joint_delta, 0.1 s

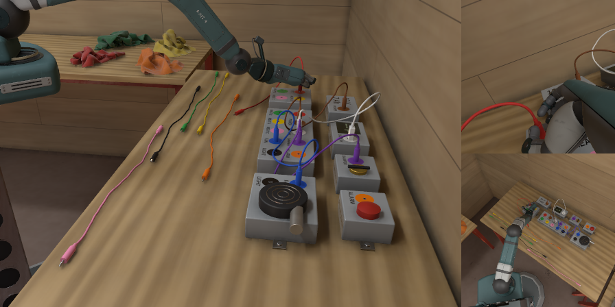R joints 22 66 75 -29 71, 807 -269 77, 83 27 -48, 31 -95 0, 10, tips 18 29 106, 18 66 108, 6 43 74. Torso joints 681. Base. Camera -119 -1151 481, 53 71 -46, 81 -59 0

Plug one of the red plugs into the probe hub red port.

R501495504495510501t500499501i500500500m500500499 B500500500
